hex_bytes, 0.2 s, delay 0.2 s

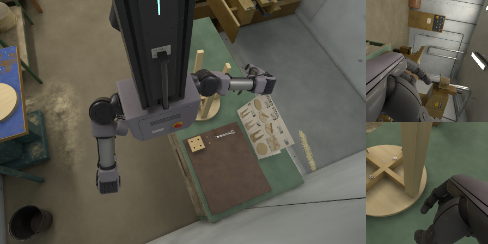R 464 1325 826, -12 89 -44, -44 35 83, 16, tips 15 25 125, 22 68 125, 5 44 74, -11 40 66, -27 38 59. L -250 1048 642, 49 -61 62, 45 -43 -78, 40, tips 15 -9 125, 24 -84 126, 5 -43 74, -11 -40 66, -27 -37 59. Base. Camera 2409, 5 92 40, 100 -5 0

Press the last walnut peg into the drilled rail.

94B79DA0B81680D658D6680080080080080080080080080080080080080080080080080080080080080094F800800800800800800800800800800800800800800800800800800
